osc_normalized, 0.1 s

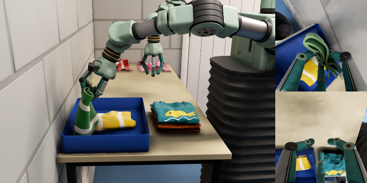R 457 -215 160, 0 1 -100, -81 58 0, 42, tips 0 -29 146, 25 14 147, -25 14 146. L 739 180 181, 48 0 -88, 88 0 48, 11, tips 0 18 146, 10 -5 147, -10 -6 148. Base. Camera 663 1125 506, -9 -94 -31, -100 10 1

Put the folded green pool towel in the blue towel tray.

[-0.006, 0.001, -0.001, 0.000, 0.000, -0.043, 0.41, 0.000, 0.000, 0.000, 0.000, 0.000, 0.000, 0.000, 0.000, 0.000, -0.043, -0.001, -0.023, -0.004, -0.017, 0.001, 1.00, 0.000, 0.000, 0.000, 0.000, 0.000, 0.000, 0.000, 0.000, 0.000, 0.000, 0.000, 0.000]
